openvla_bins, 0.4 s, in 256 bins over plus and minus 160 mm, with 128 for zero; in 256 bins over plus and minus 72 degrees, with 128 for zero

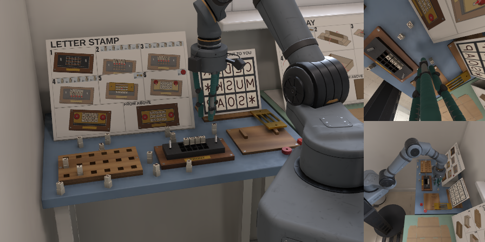R 75 -23 1408, 1 90 43, -32 -40 86, 26. Base. Camera 658, -2 -90 -43

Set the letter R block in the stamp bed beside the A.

141 132 149 128 147 137 51 128 128 128
